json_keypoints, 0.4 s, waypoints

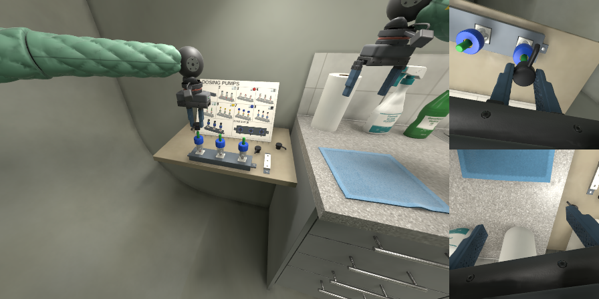R 599 -486 302, 0 0 -100, 0 100 0, 110. L 694 58 167, 0 0 -100, 30 96 0, 28. Camera 148 -10 427, 81 -6 -58, -8 -100 0
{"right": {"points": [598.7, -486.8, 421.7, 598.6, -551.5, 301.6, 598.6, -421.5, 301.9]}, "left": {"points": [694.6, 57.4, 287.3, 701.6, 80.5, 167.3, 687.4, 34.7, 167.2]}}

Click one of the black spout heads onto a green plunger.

{"right": {"points": [598.8, -486.8, 421.7, 598.7, -551.5, 301.5, 598.6, -421.5, 301.9]}, "left": {"points": [694.1, 57.6, 286.0, 697.3, 75.8, 165.9, 690.1, 38.2, 166.1]}}
